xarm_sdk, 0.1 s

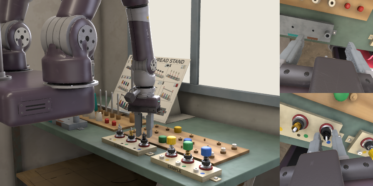R 374 -92 59, -1 0 -100, 50 -87 -1, 26. L 396 311 190, 0 0 -100, 0 -100 0, 94. Base. Camera -360 -944 385, 63 75 -17, 76 -65 -1
right.set_servo_cartesian([374.4, -92.4, 59.1, -179.6, 0.2, 29.9])
right.set_gripper_position(233)
left.set_servo_cartesian([395.9, 310.9, 189.7, 179.9, 0.1, 0.0])
left.set_gripper_position(850)
base.move(0.0, 0.0, 0.0)

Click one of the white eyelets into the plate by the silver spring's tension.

right.set_servo_cartesian([376.4, -96.3, 76.6, -179.6, 0.2, 29.7])
left.set_servo_cartesian([395.6, 310.8, 189.8, 180.0, 0.2, 0.0])
base.move(0.1, 0.0, 0.0)
